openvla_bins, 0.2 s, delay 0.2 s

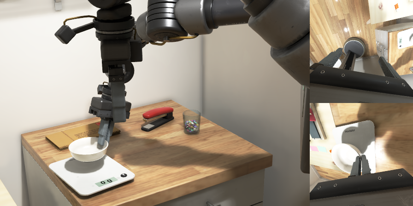R -146 107 1466, -22 97 14, 73 6 68, 5. L -64 -1 918, 3 94 35, -9 -35 93, 110. Camera 1573, -3 -94 -35

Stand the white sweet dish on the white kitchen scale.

128 132 130 128 125 127 0 128 128 128 128 128 128 255
